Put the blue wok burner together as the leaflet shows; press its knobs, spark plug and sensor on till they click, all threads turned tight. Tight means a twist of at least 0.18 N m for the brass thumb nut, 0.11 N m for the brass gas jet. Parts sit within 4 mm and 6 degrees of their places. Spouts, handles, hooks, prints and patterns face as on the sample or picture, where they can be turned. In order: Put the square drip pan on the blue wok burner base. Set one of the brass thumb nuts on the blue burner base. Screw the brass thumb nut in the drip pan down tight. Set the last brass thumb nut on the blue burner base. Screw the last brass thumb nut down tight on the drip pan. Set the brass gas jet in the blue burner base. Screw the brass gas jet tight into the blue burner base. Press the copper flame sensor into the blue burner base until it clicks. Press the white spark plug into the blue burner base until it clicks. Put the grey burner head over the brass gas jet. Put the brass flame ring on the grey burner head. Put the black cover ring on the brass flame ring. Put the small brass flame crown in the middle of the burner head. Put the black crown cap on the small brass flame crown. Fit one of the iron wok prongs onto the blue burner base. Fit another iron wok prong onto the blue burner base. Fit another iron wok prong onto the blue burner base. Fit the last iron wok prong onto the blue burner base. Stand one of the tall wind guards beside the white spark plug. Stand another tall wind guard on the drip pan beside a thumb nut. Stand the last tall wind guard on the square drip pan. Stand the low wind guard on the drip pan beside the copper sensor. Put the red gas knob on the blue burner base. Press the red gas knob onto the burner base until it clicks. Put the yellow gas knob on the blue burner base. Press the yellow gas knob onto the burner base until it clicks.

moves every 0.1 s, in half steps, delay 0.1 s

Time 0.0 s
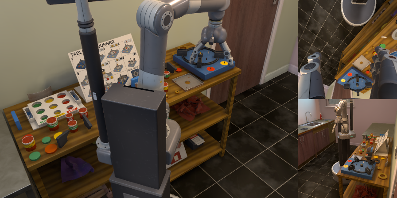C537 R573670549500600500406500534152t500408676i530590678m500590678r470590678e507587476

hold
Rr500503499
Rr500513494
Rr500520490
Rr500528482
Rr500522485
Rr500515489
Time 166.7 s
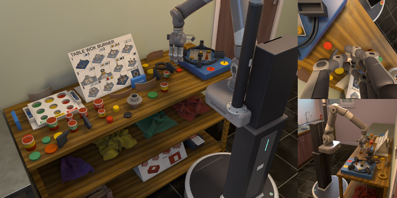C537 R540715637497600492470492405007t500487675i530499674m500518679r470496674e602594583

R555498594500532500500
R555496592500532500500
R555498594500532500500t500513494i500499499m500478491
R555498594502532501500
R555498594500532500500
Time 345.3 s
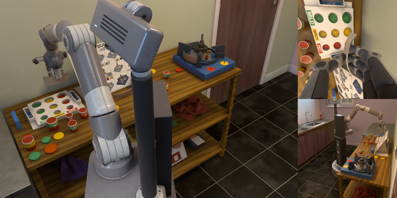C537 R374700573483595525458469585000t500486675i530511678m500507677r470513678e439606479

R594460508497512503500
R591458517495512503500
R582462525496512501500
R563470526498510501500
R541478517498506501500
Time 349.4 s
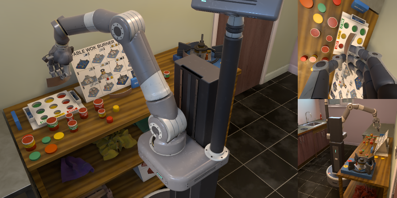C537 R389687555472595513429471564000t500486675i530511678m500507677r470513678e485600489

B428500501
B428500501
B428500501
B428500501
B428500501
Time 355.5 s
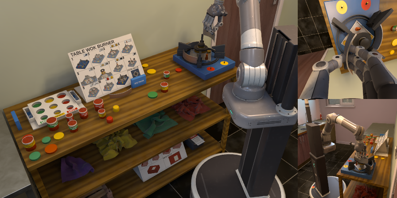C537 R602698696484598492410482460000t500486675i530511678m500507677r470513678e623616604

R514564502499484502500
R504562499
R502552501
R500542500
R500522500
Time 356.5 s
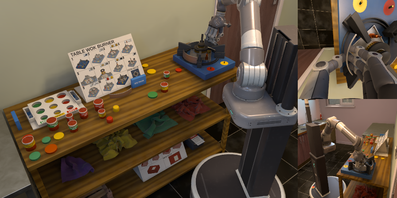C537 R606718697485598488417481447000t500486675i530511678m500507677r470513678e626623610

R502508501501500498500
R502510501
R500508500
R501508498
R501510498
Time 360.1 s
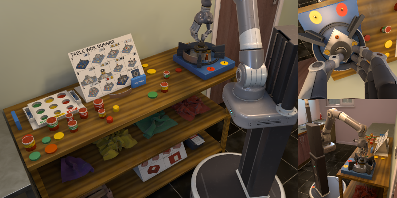C537 R576702675488599494404487476022t500477676i530521678m500521678r470521678e613605591

R412512433501528498500e476482463
R413512436501528498500e473484465
R411510435501528498500
R412512433501528498500
R412512433501530498500
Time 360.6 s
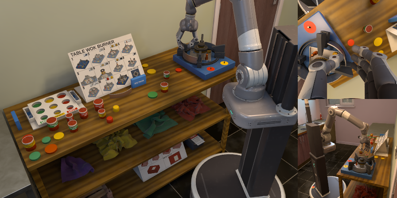C537 R552705658489599498401489503022t500477676i530521678m500522678r470521678e605600581

R412512433501530498500
R411512435501528498500
R413512436500528500500
R412512433500528500500
R412512433500528500500
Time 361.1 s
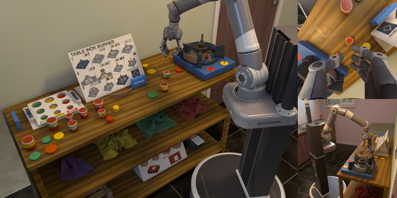C537 R527709640491600501405491530022t500477676i530521678m500522678r470521678e595599574

R411512435500528500500
R413512436502528501500
R414512434502530501500
R412512433502530501500
R411512435502528501500e451518489
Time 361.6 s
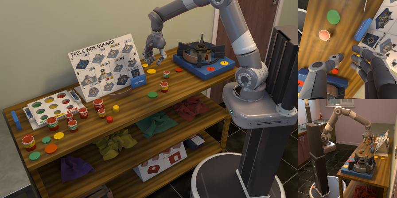C537 R502712622492600504417491555022t500477676i530521678m500522678r470521678e583601569

R413512436502528501500
R414512434502528501500
R412514433501528502500
R412514433501528502500
R415512436501528502500
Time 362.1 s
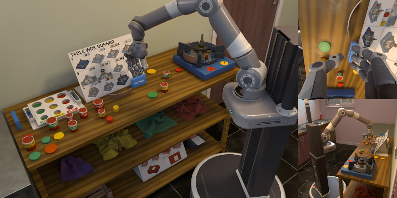C537 R477716605494600508435490575022t500477676i530521678m500522678r470521678e567608565

R417518437501526502500
R423528443501524502500
R437542453504520501500
R456556468502514501500
R473560479501508502500
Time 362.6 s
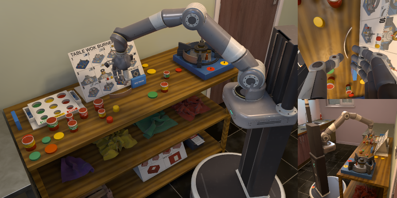C537 R457724590496599511453489588022t500477676i530521678m500522678r470521678e551619558

R488554492
R498536499499502502500
R502516501
hold
hold
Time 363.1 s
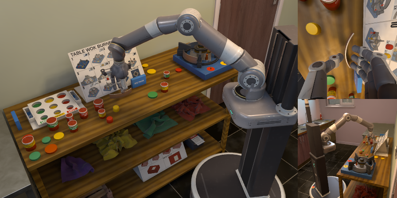C537 R454734588495599511456488589022t500477676i530521678m500522678r470521678e545625557

hold
R501518498
R501536496501500502500
R499540498
R501532498
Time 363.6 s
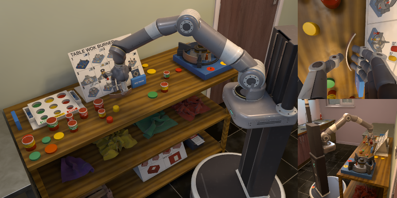C537 R455739588494599511456487589022t500477676i530521678m500522678r470521678e544626557

R500518500
R500506500
hold
hold
Rt500504500i500495500m500496500r500496500
Rt500505500m500495500r500495500
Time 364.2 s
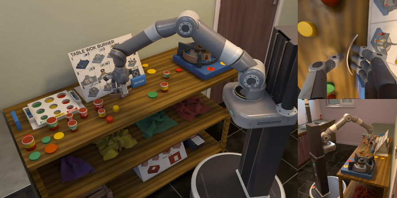C537 R455742588494599511456487589022t500477676i530521678m500521678r470521678e543628557

Rt500505500i500495500m500495500r500495500
Rt500505500i500495500m500495500r500495500
Rt500505500i500495500m500495500r500495500
Rt500505500i500494500m500495500r500495500
Rt500505500i500494500m500495500r500495500
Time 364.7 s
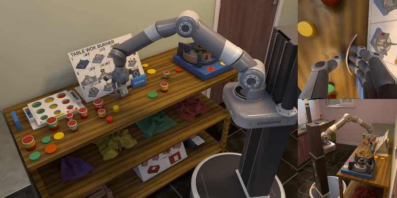C537 R455742588494599511456487589007t500483676i530514678m500514678r470514678e543628557

Rt500499500i500499500m500495500r500499500
Rt500499499i500500499m500494499r500500499
Rt500510496i500494497m500496498r500494497
Rt500520491i500489495m500493496r500489496
Rt500526488i500485495m500490495r500486495
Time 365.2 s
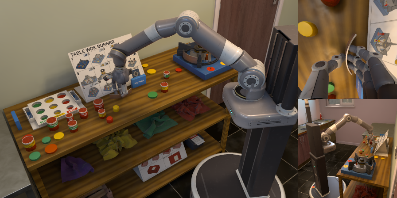C537 R455742588494599511456487589000t500484676i530512678m500508677r470513678e543628557

Ri500485494
hold
hold
R500476500r500486494e508492507
R502454501
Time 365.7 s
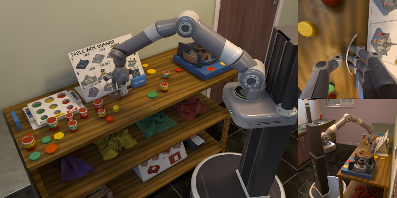C537 R455742588494599511456487589000t500486675i530512678m500508677r470513678e543628557

R509432505
R520424510
R542428521
R565442533500498500500
R582458540
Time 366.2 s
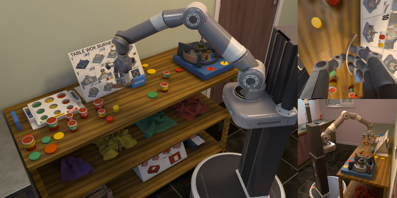C537 R459726590494599511456487589000t500486675i530512678m500508677r470512678e551618557

R587470543499496498500
R591478545
R592478547501498498500
R592478547500498500500
R593478545498498499500
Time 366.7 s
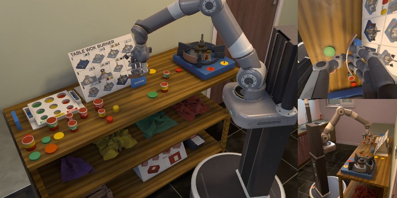C537 R486716603493599511454487588000t500486675i530512678m500508677r470512678e569604559

R593480545501496498500
R593478545
R593478545501498498500
R592478547499498498500
R592480547499498498500
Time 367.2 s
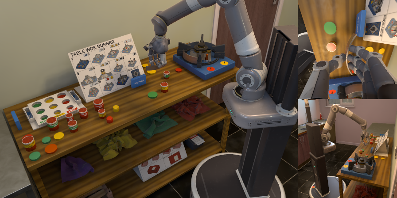C537 R512711615493599511451487586000t500486675i530512678m500508677r470512678e587596558

R590478546500498500500
R593478545500498500500
R593478545501496498500
R592480547
R590478546499498498500
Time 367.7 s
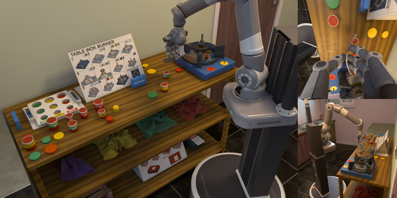C537 R538705627493599511449487585000t500486675i530512678m500508677r470512678e600591554

R593478545
R593478545500498500500
R592480547500496500500
R592478547
R590480546501498498500
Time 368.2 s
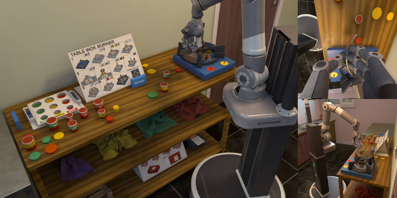C537 R564699640492599510446487583000t500486675i530512678m500508677r470512678e608589552

R590480546501498498500
R593480545501498498500
R591484545501498498500
R583498542500498500500
R574516537500498500500
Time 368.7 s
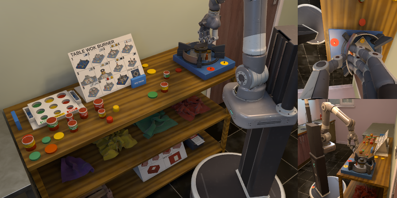C537 R589694652492599510445487582000t500486675i530512678m500508677r470512678e612589554

R553540527e503506532
R529558515
R513566506
R502568501
R501568498
